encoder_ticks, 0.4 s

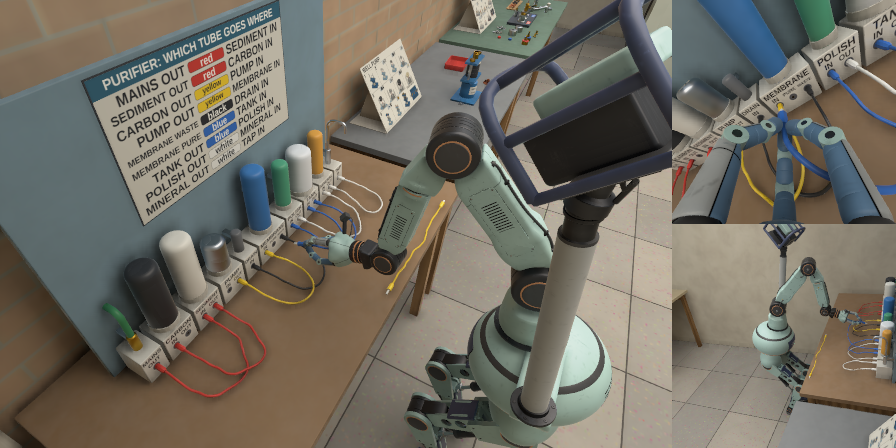R joints -13 25 135 13 -61 150, 532 81 916, 94 2 -33, -29 -44 -85, 3, tips 0 -11 147, 7 7 146, -6 5 146. Torso joints 204. Base. Camera 48 754 1766, 37 -63 -68, -86 -51 0
1904,2329,3588,2191,1350,3752,3,0,-11,147,7,7,146,-6,5,146,204,0,0,2048

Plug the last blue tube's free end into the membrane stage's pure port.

1915,2491,3479,2204,1197,3918,0,0,-4,144,4,2,144,-4,2,144,204,0,0,2048
